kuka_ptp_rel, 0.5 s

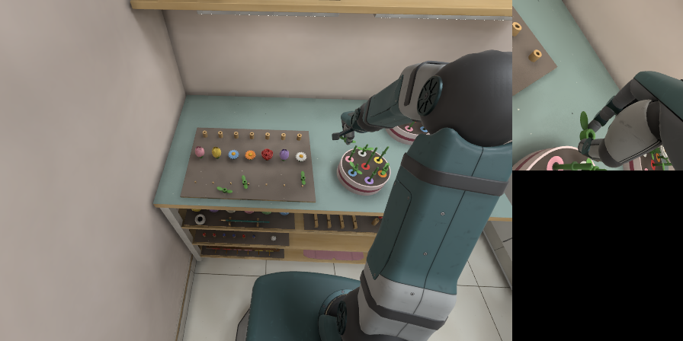R joints 5 27 113 1 -19, 618 -42 161, 4 -20 -98, 98 18 0, 3, tips 15 33 124, 16 59 126, 7 43 72. Torso joints 629. Camera 11 183 790, 56 8 -82, 14 -99 0

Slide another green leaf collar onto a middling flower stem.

PTP_REL {A1 3.00, A2 -2.33, A3 1.01, A4 1.15, A5 -0.02}
GRIP(0.6)
